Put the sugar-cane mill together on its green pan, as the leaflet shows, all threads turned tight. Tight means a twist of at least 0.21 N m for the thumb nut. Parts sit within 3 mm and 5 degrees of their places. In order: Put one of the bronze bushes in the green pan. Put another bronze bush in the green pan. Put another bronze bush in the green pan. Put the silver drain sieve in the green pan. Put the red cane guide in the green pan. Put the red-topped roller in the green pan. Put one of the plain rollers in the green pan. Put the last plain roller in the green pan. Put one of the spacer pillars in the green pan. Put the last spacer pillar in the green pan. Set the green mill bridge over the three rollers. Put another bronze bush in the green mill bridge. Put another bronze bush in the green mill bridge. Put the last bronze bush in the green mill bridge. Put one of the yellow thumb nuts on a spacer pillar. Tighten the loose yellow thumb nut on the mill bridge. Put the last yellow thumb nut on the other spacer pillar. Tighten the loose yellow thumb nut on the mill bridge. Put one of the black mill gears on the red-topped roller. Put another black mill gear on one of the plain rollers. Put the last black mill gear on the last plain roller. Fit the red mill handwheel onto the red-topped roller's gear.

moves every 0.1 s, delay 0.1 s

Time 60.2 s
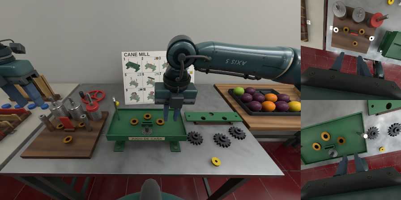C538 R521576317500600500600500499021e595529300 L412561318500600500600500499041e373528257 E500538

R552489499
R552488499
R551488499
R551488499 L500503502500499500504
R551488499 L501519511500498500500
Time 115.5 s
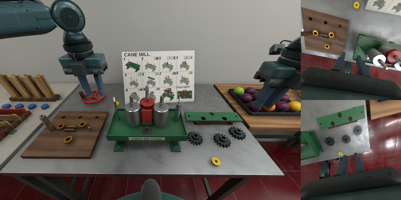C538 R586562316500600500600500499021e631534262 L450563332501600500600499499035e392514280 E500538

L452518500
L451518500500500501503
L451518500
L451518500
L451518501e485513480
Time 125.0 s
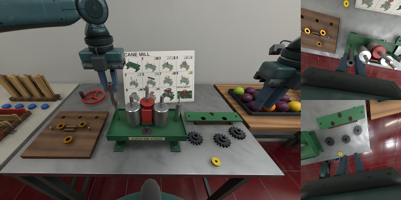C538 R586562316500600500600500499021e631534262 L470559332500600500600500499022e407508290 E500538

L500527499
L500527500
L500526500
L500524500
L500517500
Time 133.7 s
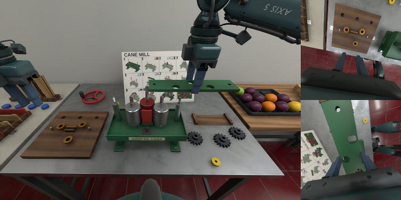C538 R529552327500600500499500400059e593514295 L411561318500600500600500499032e373526256 E500538

R455500477
R464500482
R475500487
R485500493
R492499496
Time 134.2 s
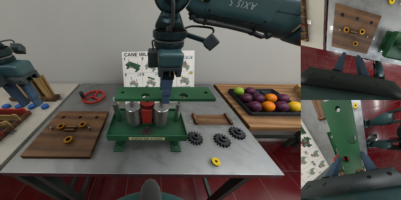C538 R510552317500600500499500400059e581511299 L411561318500600500600500499032e373526256 E500538

hold
hold
R500499500
hold
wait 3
R495499508
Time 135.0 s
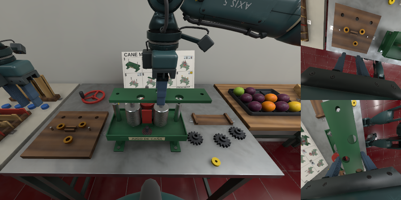C538 R508552316500600500499500400059e581511299 L411561318500600500600500499032e373526256 E500538

R489499517
R484500526
R482501530
R483503527
R487505520
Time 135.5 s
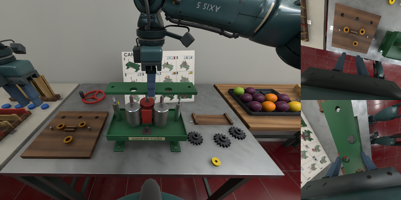C538 R501553328500600499499499400059e572512302 L411561318500600500600500499032e373526256 E500538

R493512511
R498518503
R500517500e505505501
R500512500
R500506500
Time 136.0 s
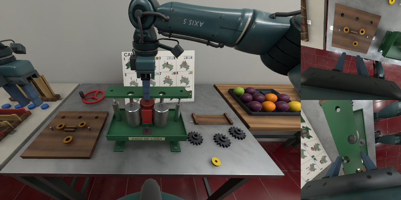C538 R498561332500600500499500400059e568516304 L411561318500600500600500499032e373526256 E500538

R500503500
hold
hold
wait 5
R500501499
R500502499
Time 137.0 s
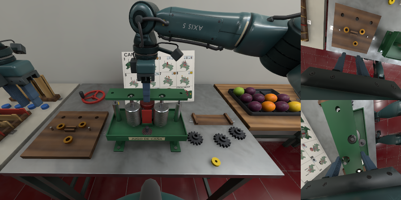C538 R499563332500600500499500400059e568516304 L411561318500600500600500499032e373526256 E500538

R501504499
R501504500
R500504500
R499504500
hold
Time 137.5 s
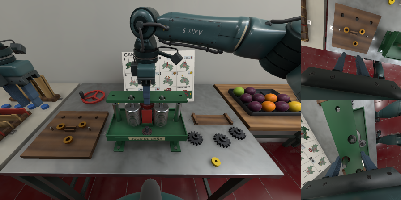C538 R499566332500600500499500400059e569518305 L411561318500600500600500499032e373526256 E500538

hold
hold
R500505500
R500510500
R501508500500499500500
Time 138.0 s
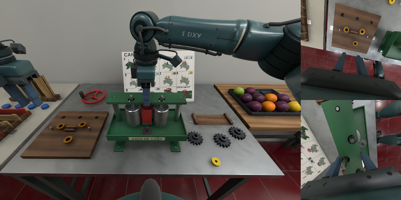C538 R498568332500600500499500400059e569518305 L411561318500600500600500499032e373526256 E500538

R501502500
hold
R501499500
R501499500500501500500
R500500500500502500500
R499500499
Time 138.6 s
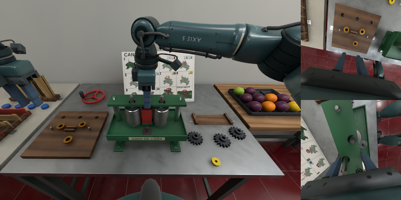C538 R499569332500600500499500400059e570519305 L411561318500600500600500499032e373526256 E500538

R498499500500500500500
R499499500500499500500
hold
R500501499
R500502499
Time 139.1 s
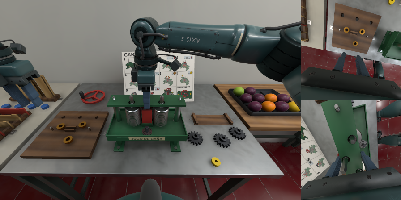C538 R499570332500600500499500400059e569520306 L411561318500600500600500499032e373526256 E500538

R501503500
R500503500
R500502500
hold
hold
R500501500500500500510
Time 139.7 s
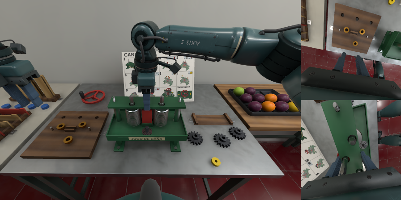C538 R499572332500600500499500400059e570520306 L411561318500600500600500499032e373526256 E500538

R500501500500500500509
hold
R500500500
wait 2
R500483500
R500467500
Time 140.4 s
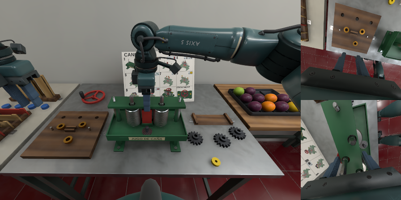C538 R499572332500600500499500400068e570521306 L411561318500600500600500499032e373526256 E500538

R500460499
R501463499
R504469499500498500500
R509478498500495500500
R521491497500490500500
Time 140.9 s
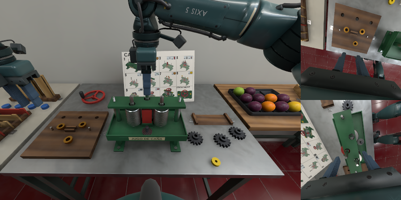C538 R499553331500600500500500400068e568513303 L411561318500600500600500499032e373526256 E500538

R531501495500484500500
R537505494500481500500
R537505493500481500500e536506492
R537505493500481500500e535506490
R537505493500481499500
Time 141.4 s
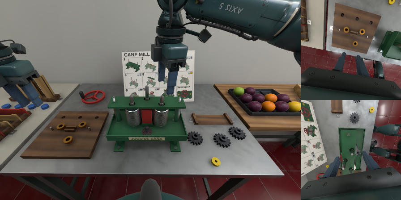C538 R515552329499600500529501404068e583515300 L411561318500600500600500499032e373526256 E500538

R537505493500481499500
R537505493500481499500e532505484
R537505493499481500500e531502481
R537505493499481500500e530504480
R537505493500481500500
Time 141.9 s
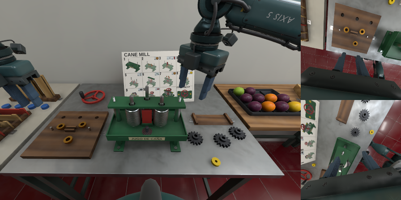C538 R536555325500600500561501421068e602518292 L411561318500600500600500499032e373526256 E500538

R537505494500481499500 L500502500500500500503
R536505494500481499500 L502511500
R536505493500481500500 L504523500500500500506
R537504493500481500500 L505535500e498506498
R537505493500481499500 L507542500500500500504
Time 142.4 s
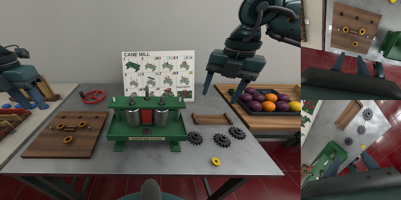C538 R558558321499600501587501450068e619526279 L413568318500600500600500499038e373528256 E500538

R537505493500480499500 L508545500
R537505494500480500500 L508546500500500500504
R537505494499481500500 L507545500
R535505494499482499500 L507543499
R528503495500485499500e510505481 L506535499
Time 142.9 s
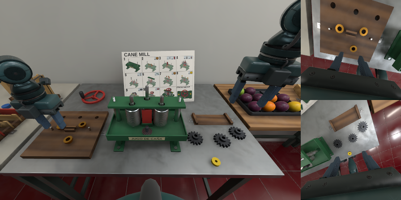C538 R578561318499600500599501484068e629533266 L417592318500600499600500499046e372534258 E500538

R519502496500490499500e507503486 L504524500
R511501498500494500500e504501491 L502514500
R506501499500497500500 L501507500
R503500500 L501503500
hold
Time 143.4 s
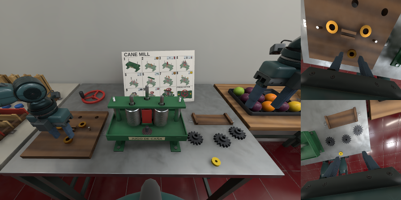C538 R586561316499600500600501499068e631533261 L418602318500600500600500499046e373535259 E500538

hold
hold
R500500500500499500500
hold
hold
L501508501e500498501
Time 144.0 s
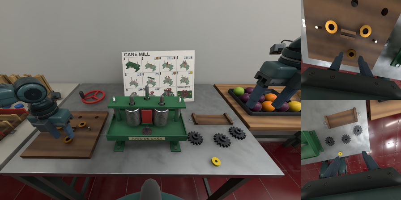C538 R586561316500600500600500500068e631533261 L418602318500600500600500499046e373535259 E500538

L501516501e502499505
L501514501
L500508500
L500503500
hold
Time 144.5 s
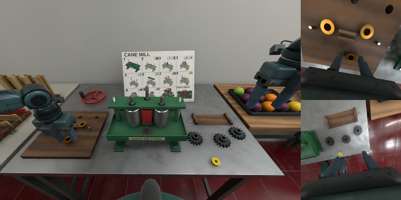C538 R586562316500600500600500500068e631533261 L419608318500600500600500499046e373536261 E500538

hold
L500500500500500500460
L500500500500500500460
L500500500500500500460
L500500500500500500465
hold
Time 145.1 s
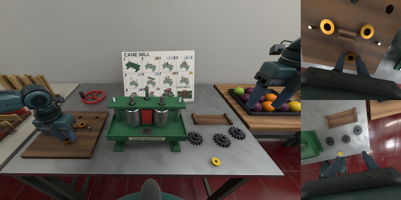C538 R586562316500600500600500499068e631533261 L419608318500600500600500499032e373536261 E500538

hold
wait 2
L505488501
L512474502
L523465503
L533461504
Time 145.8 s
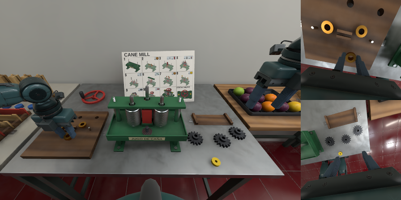C538 R586562316500600500600500499068e631533261 L422601319500600500600500499031e374534262 E500538

L537458506e516476522
L537458506e518475522
L537458505e520475521
L537459505e522475520
L537459506e524475519
